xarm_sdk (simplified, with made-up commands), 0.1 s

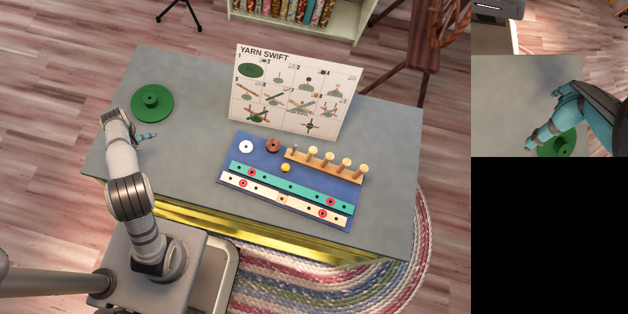R 398 190 134, 47 -43 -77, -37 70 -61, 61, tips 13 -11 103, 13 89 104, 5 37 63. Base. Camera 44 -230 1184, 34 10 -94, 27 -96 0
arm.set_servo_cartesian([397.8, 189.6, 133.6, -141.5, 9.7, -144.3])
arm.set_gripper_position(641)
arm.move_thumb(12.7, -10.6, 103.2)
arm.move_index(13.2, 88.8, 103.9)
arm.move_middle(5.3, 36.8, 62.7)
base.move(0.0, 0.0, 0.0)

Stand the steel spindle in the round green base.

arm.set_servo_cartesian([469.0, 120.8, 126.0, -167.0, 16.0, -209.6])
arm.set_gripper_position(640)
arm.move_thumb(12.6, -10.3, 103.3)
arm.move_index(13.8, 89.0, 104.3)
arm.move_middle(5.3, 36.7, 62.6)
base.move(0.1, 0.2, 0.0)
